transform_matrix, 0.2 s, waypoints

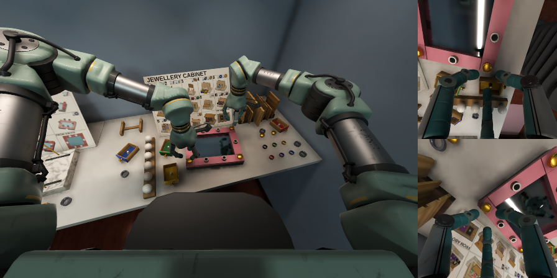R 613 -120 913, -1 0 -100, -49 87 0, 35, tips 0 -26 146, 22 13 147, -23 13 146. L 417 86 912, 0 -1 -100, -65 -76 0, 36, tips 0 26 147, 23 -13 147, -22 -13 146. Base. Head 0 50. Camera 104 1 1378, 64 0 -77, 0 -100 0
right matrix: -0.871 -0.492 -0.007 0.613 -0.492 0.871 -0.003 -0.120 0.008 0.001 -1.000 0.913; gripper: 0.035; thumb: 0.000 -0.026 0.146; index: 0.022 0.013 0.147; middle: -0.023 0.013 0.146
left matrix: 0.758 -0.652 0.001 0.417 -0.652 -0.758 -0.006 0.086 0.005 0.004 -1.000 0.912; gripper: 0.036; thumb: 0.000 0.026 0.147; index: 0.023 -0.013 0.147; middle: -0.022 -0.013 0.146
base: 0.000 0.000 0.000
head: -0.001 0.873

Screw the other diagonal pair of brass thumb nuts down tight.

right matrix: -0.868 -0.496 0.000 0.615 -0.496 0.868 -0.004 -0.120 0.002 -0.003 -1.000 0.902; gripper: 0.036; thumb: 0.000 -0.026 0.147
left matrix: 0.764 -0.645 0.001 0.415 -0.645 -0.764 -0.006 0.085 0.005 0.004 -1.000 0.901; thumb: 0.000 0.026 0.146
head: -0.004 0.872
